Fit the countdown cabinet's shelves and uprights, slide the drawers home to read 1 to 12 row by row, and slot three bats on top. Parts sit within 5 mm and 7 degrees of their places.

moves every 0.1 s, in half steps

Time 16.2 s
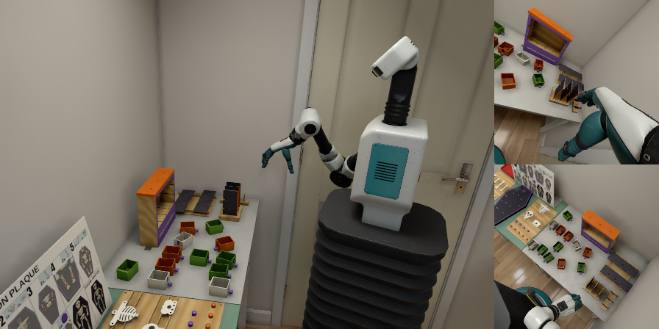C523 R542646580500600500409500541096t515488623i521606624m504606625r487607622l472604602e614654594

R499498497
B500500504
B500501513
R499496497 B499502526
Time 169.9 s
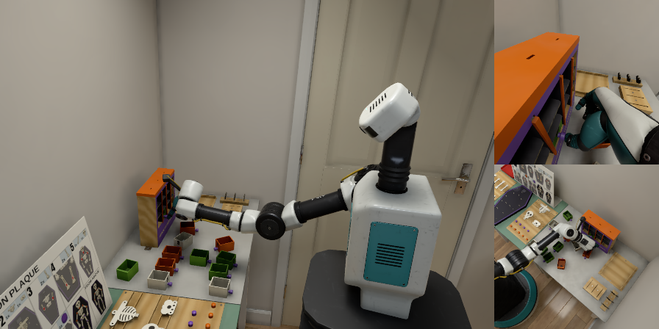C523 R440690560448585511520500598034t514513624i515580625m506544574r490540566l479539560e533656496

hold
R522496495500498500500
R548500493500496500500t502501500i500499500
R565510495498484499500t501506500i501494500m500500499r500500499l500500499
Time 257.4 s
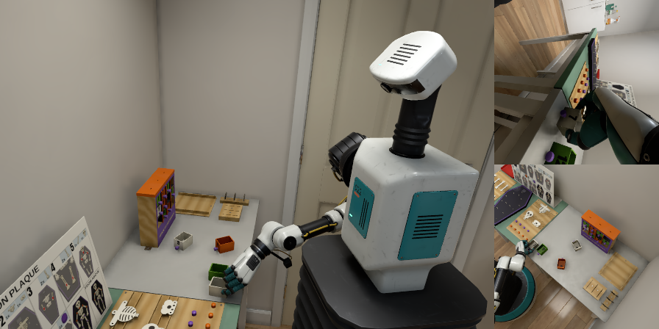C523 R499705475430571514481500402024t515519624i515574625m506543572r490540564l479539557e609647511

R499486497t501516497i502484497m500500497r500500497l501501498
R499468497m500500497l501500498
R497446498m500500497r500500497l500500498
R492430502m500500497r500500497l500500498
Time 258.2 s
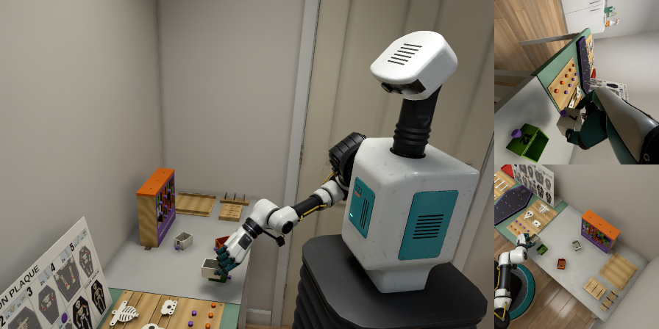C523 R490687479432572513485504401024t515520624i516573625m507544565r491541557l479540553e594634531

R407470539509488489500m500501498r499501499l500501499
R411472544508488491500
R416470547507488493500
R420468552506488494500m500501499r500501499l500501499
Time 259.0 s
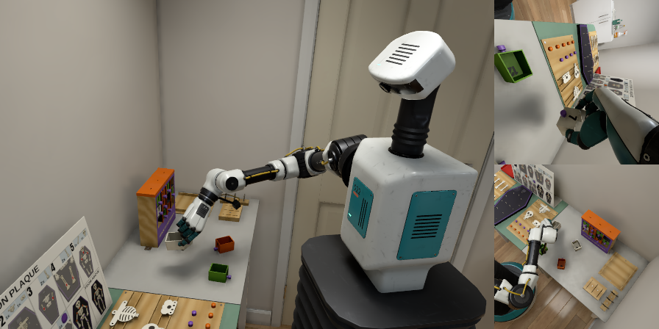C523 R459676499437577508503512401024t515520624i516573625m506545563r490542556l478542551e563622539

R480482527
R492490512499498502500
R500494500
R502498497500500500500
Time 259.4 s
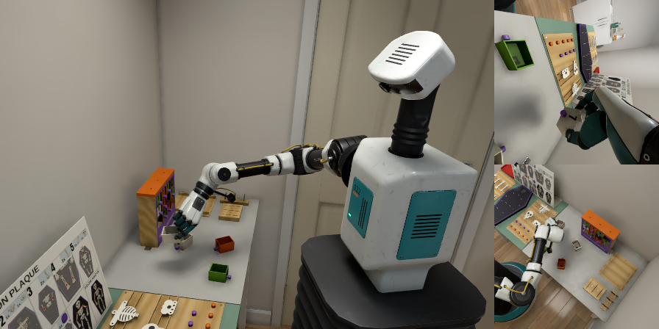C523 R456674503436577506505512401024t515520624i516573625m506545563r490542556l478542551e560620539

R501498496
R499498497
hold
hold
hold
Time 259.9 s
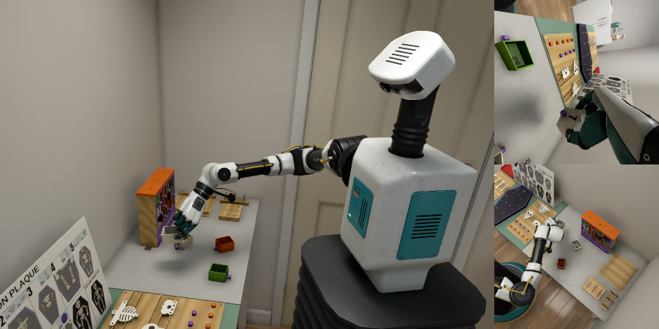C523 R456674503437577506505512401024t515520624i516573625m506545563r490542556l478542551e560620539

R501496498
hold
hold
R502498497
hold
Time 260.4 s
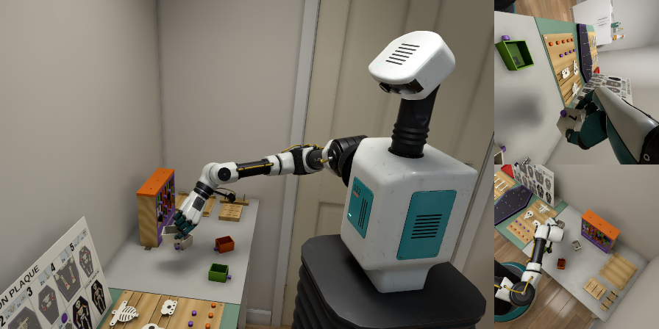C523 R456674503437577506505512401024t515520624i516573625m506545563r490542556l478542551e560620539

hold
hold
B499496498
B497488494
B495478489
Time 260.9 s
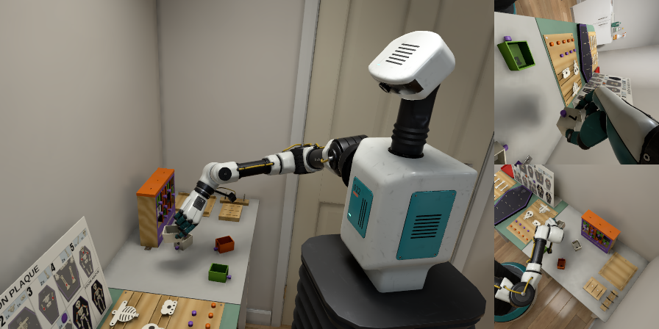C523 R457674505437577507504512401024t515520624i516573625m506545563r490542556l478542551e561620541

B493471484
B491465481
B490461479
B490460479
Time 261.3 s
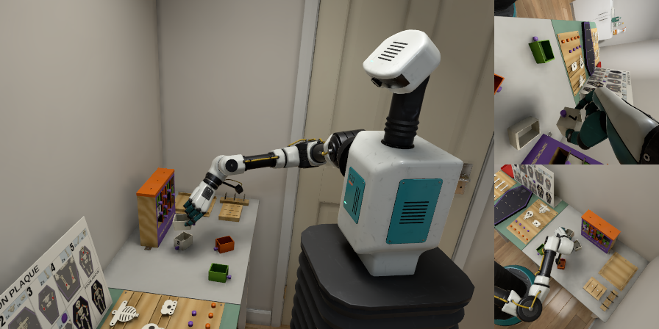C523 R462674526437577509499512401024t515520624i516573625m506545563r490542556l478542551e568620556

R502494494 B491462479
B491466481
B493471485
B495478489
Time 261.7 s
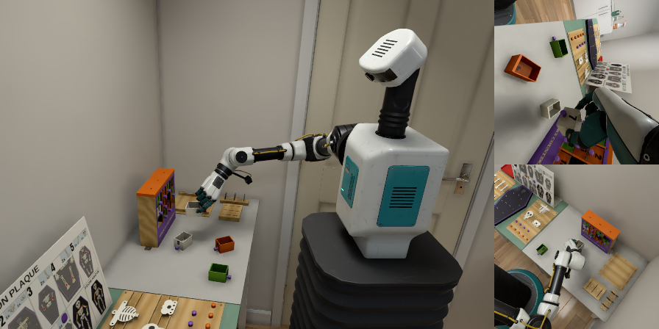C523 R470674548438577513494511401024t515520624i516573625m506545563r490542556l478542551e577620572

B497487493
hold
hold
hold
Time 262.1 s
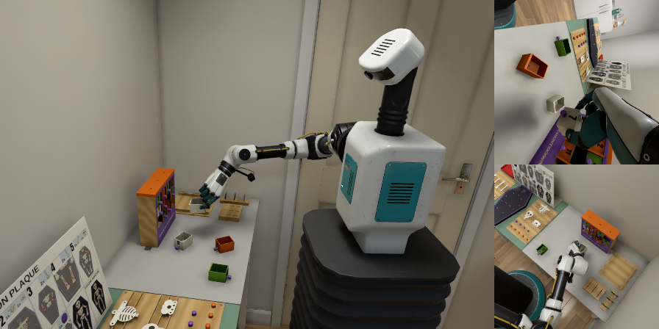C523 R471674552438577514493512401024t515520624i516573625m506545563r490542556l478542551e579620575

hold
hold
hold
hold
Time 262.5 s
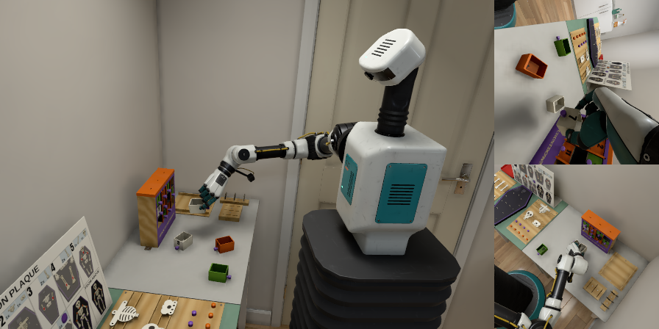C523 R471674552438577514493512401024t515520624i516573625m506545563r490542556l478542551e579620575

hold
hold
R499500497
R501512498e499512502
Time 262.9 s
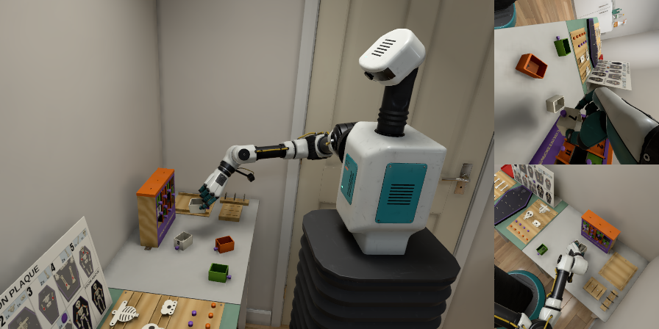C523 R471674552438577514493512401024t515520624i516573625m506545563r490542556l478542551e579620575

R501524498e498520503
R501528498e498522506
R499514497e496512507
R499502497
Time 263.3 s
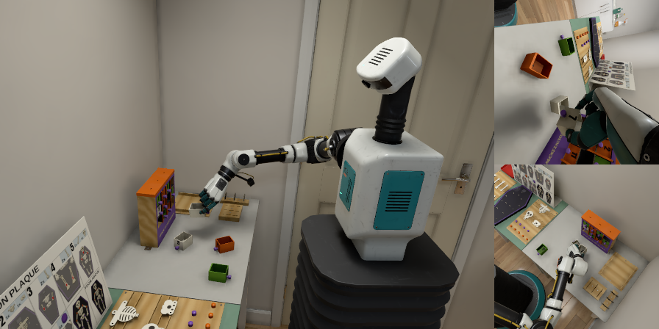C523 R471679552438577514493512401024t515520624i516573625m506545563r490542556l478542551e579624576

hold
hold
hold
hold
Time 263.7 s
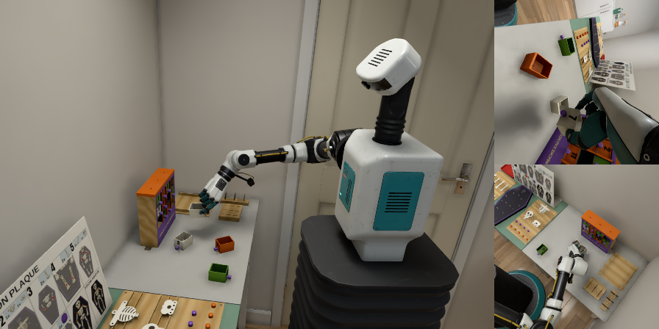C523 R471679552438577514493512401024t515520624i516573625m506545563r490542556l478542551e579623576

R487492508499498502500
R474486521497496505500
R460480536492494509500
R450478543490490512500
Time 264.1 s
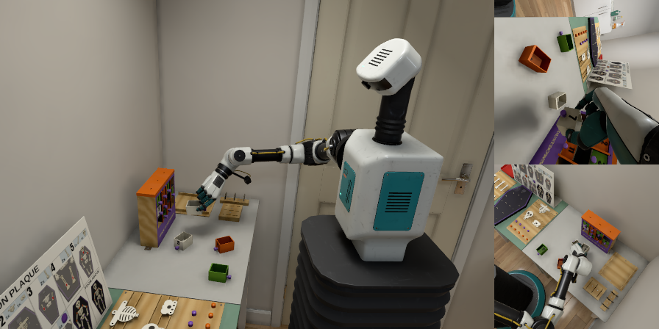C523 R467677556435576510495509401024t515520624i516573625m506545563r490542556l478542551e576626574

R442478543487488516500
R440482537487488516500
R448488523491492511500
R459492511
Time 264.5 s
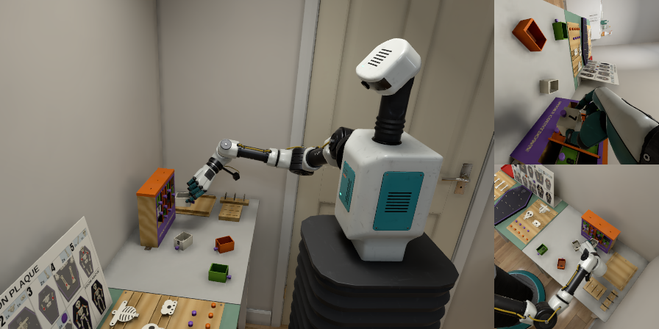C523 R455674563428570499502500400024t515520624i516573625m506545563r490542556l478542551e563634568

R480496501
R494496498
hold
hold
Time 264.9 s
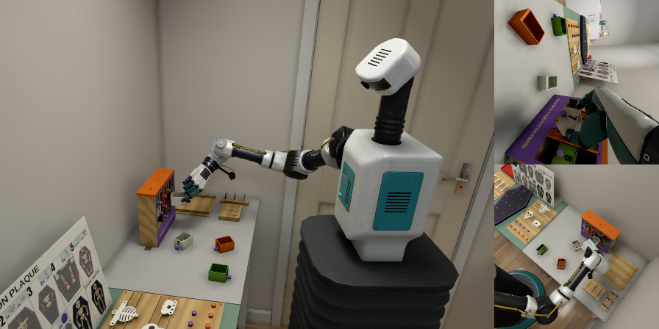C523 R452674564428569498502500400024t515520624i516573625m506545563r490542556l478542551e560635565

hold
hold
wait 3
R498496499499498502500
R493496500
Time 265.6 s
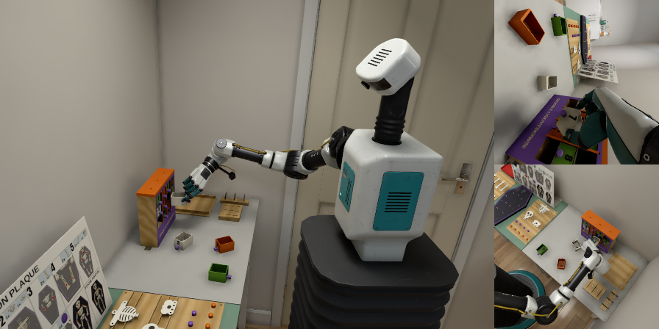C523 R452674564428569498502500400024t515520624i516573625m506545563r490542556l478542551e559635565

R488496499499498502500
R488496499
R492496502
R495496504
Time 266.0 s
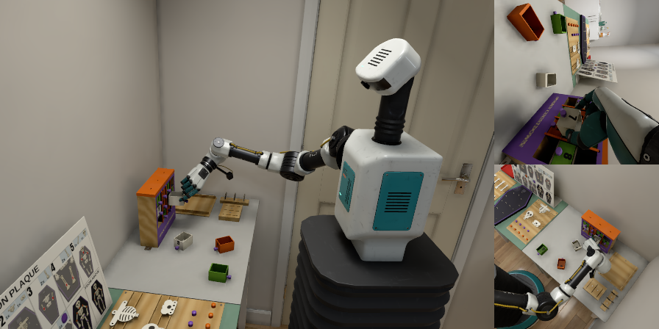C523 R450674564427569497503499400024t515520624i516573625m506545563r490542556l478542551e556636563

R498496503500504500500
R498496499500508500500
R497496493500514500500
R497496491500516500500
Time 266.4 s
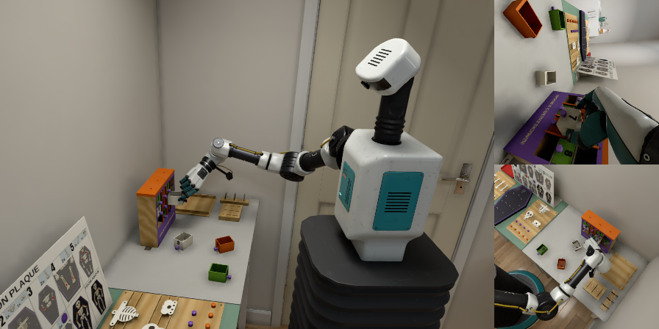C523 R449674565427569500498499400024t515520624i516573625m506545563r490542556l478542551e557636563

R496496488500516500500t503516497r500501500
R493496488502514501500
R491496492
R489496495
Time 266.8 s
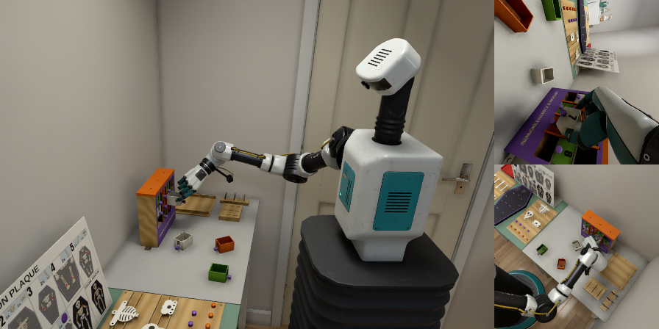C523 R447674563428569507490499401024t517520624i516573625m506545563r490543556l478542551e559638563

R484496499
R481498500
R480498501
R480496501
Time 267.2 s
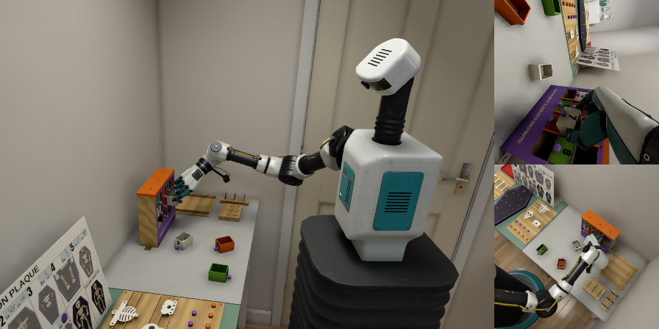C523 R443674564428569507489499401024t517520624i516573625m506545563r490543556l478542551e554639560

R481496500t500516497
R486496500
R492496497
hold
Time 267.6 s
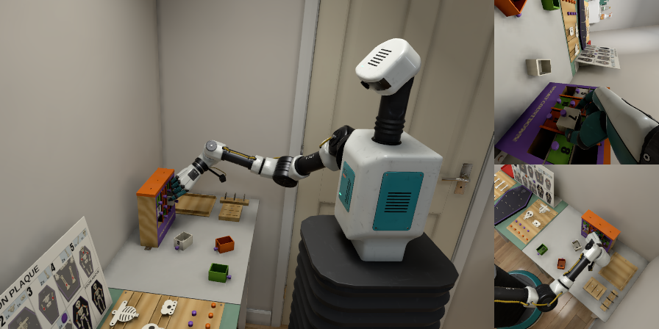C523 R440674564428569507490499401024t516520624i516573625m506545563r490543556l478542551e549639557

hold
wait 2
Rt501512498i501488498
Rt500504499i500496499
Rt500499500i500501500
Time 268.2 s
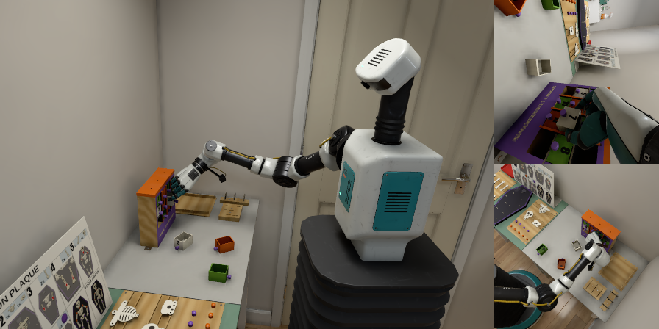C523 R440674564428569507490499401026t516519624i515574625m506545563r490543556l478542551e549639557

Rt500497500i500503500
Rt500495500i500505500
Rt500495500i500506500m500499505r500498503l501498502
Ri500504500m500498507r500499503l500499503
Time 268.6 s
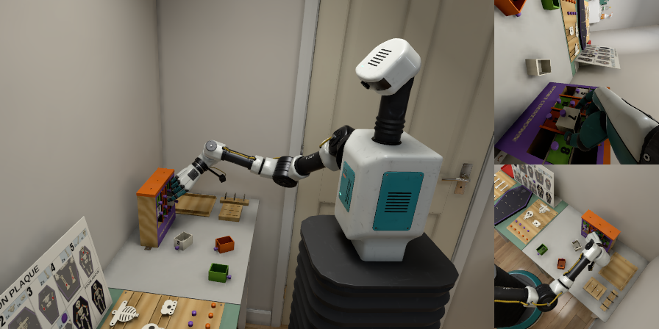C523 R440674564428569507490499401033t516514624i515580625m506545565r490542557l478541552e549639557

Rm500499508r500498507l500499504
R504498498m500500506r500499504l500499503
R518502495499498497500t499500500m500500505l501497504
R534508489r500500502l501498503
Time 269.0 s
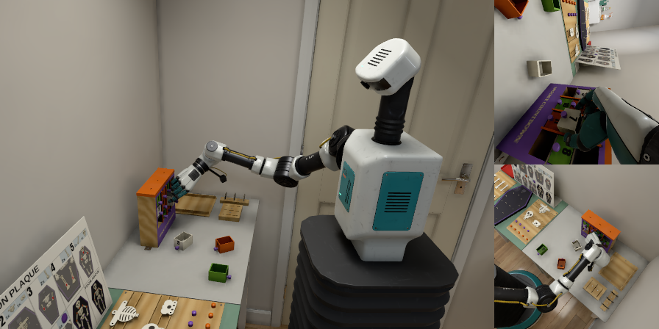C523 R442675563428569507490499400034t515513624i515581625m506544573r490541562l479539557e550640557

R543512478501494496500l501499504
R541516467499492497500r500500502l500500502
R519512460499490497500r500500502
R499512458500490500500l500501501
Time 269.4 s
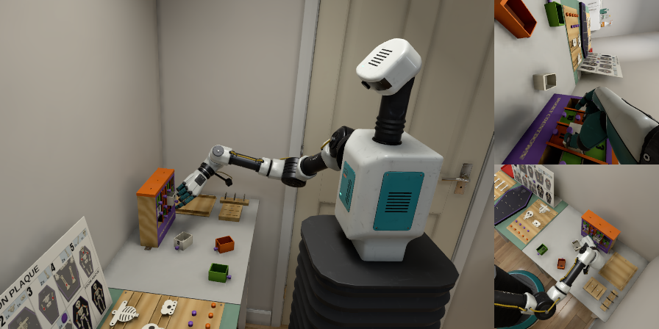C523 R448678557429571503495499400034t515513624i515581625m506543574r490541565l479538559e557641560

R478506471
R469502489r500499501
R465496498
R468496501t500502500
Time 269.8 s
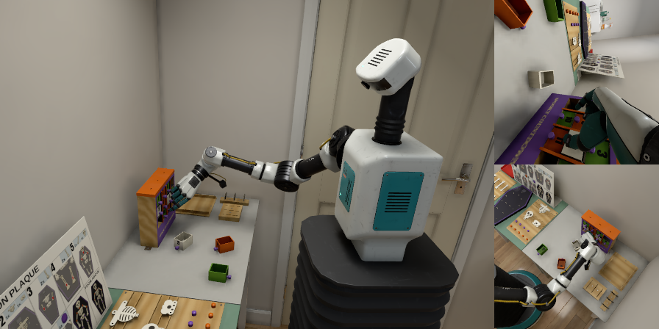C523 R442679555429570502497500400036t515511624i515581625m506544574r490540566l479539560e550643554

R481496500
Rt500503500
Rt498503500
hold
Rt497503500
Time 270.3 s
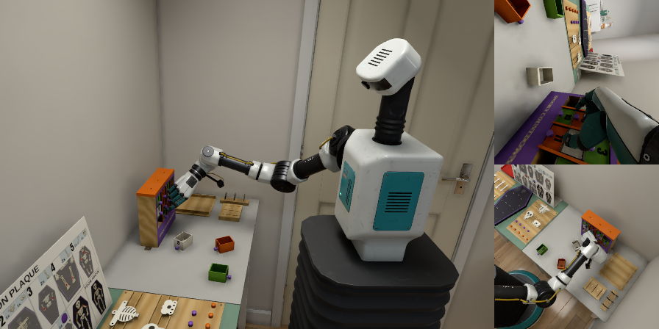C523 R440679556429570502497500400035t517512624i515581625m506544574r490540566l479539560e547642553

R512496496t498504500i500497500l500500499
R532496492499500497500t499509499i500492499m500500498r500501498l500500498
R545494487502506489500t500514498i501486498m500500497r500500497l500500497
R544492481505516477500t500499500i500502500m500500501r500500501l500500501
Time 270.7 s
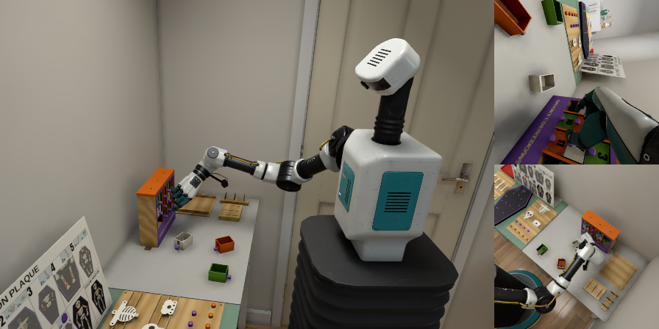C523 R446679554432574505494501400020t516522623i516570624m506544572r490540564l479539558e553643556

R533492476508524467500r500500502l500500501
R518492473509532461500
R510492473510540459500t500497500
R509492472512548460500
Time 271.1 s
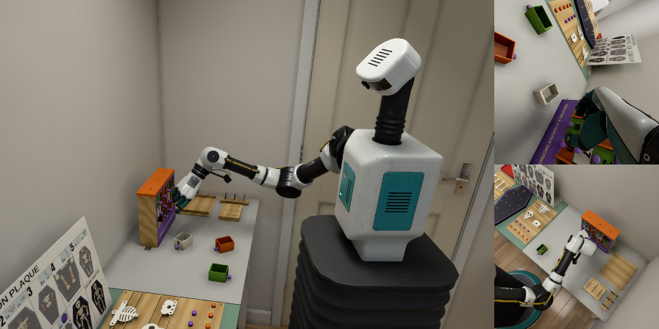C523 R450679551457587522473511404032t515514624i515579625m506544575r490540566l478539559e552647551

R510494471515552462500
R510494471518556466500
R512494472517560471500
R510496473518562476500
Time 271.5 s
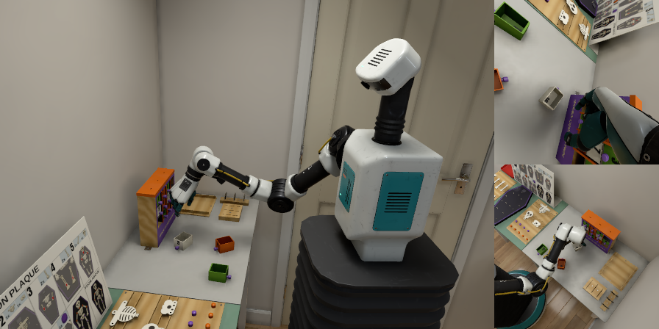C523 R453678546489590542444529423032t515514624i515579625m506544575r490540566l478539559e543653535

R510496473519564482500
R510498473522566485500
R511498476521566490500
R513498477522566495500
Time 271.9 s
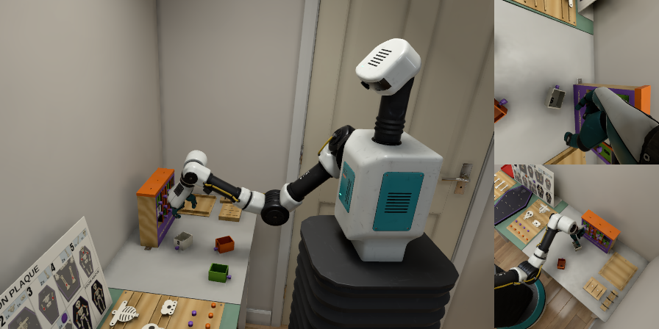C523 R456678542518583552420543459032t515514624i515579625m506544575r490540566l478539559e537656518

R509502479522566503500
R507506478523564508500
R502514479526564512500
R497522479529562517500
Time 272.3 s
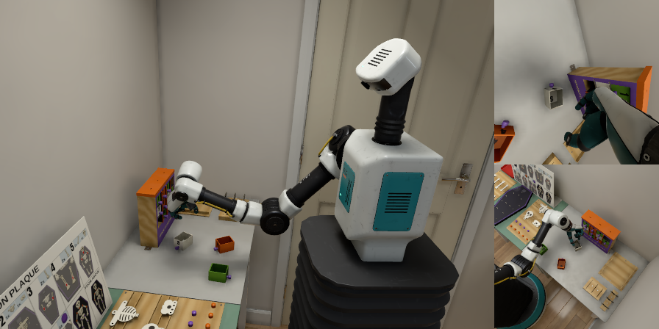C523 R458680539537577552409541504032t515514624i515579625m506544575r490540566l478539559e535657505

R491532477532558521500
R487540477532550524500
R481544478530542527500
R478548478529534529500
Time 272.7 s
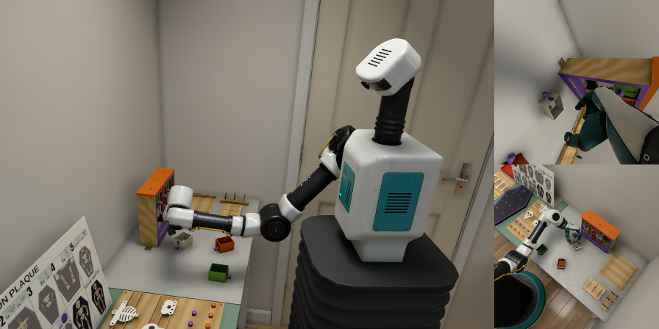C523 R455688535542573554411521541032t515514624i515579625m506544575r490540566l478539559e534656495

R478546478527524528500
R482544481524512525500
R487530487518504519500
hold
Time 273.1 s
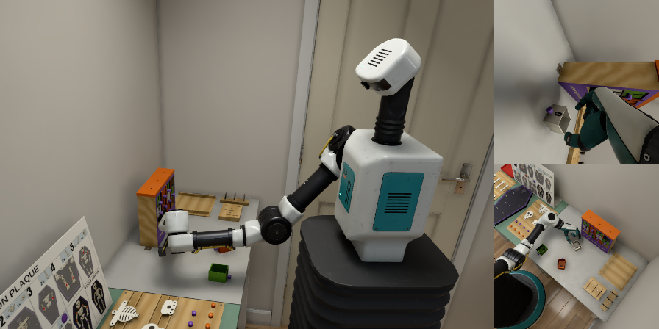C523 R451696532536571561414501550032t515514624i515579625m506544575r490540566l478539559e534656491

R501500496502500504500
hold
hold
R502512501
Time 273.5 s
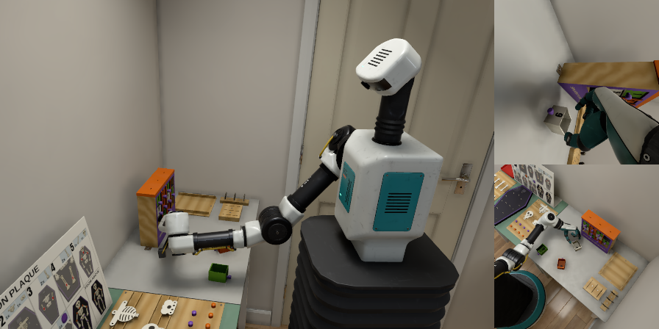C523 R451696531535571561413500550032t515514624i515579625m506544575r490540566l478539559e534656490

R502530501
R502540501
R503534499
R503520499
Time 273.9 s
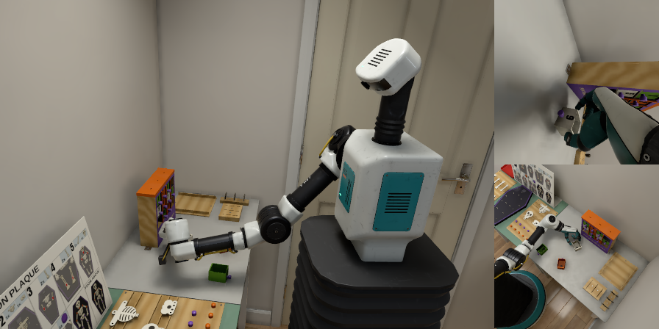C523 R451704532535571561413500550032t515514624i515579625m506544575r490540566l478539559e534656491

Rt500506500i500495500
hold
hold
Rt499500500
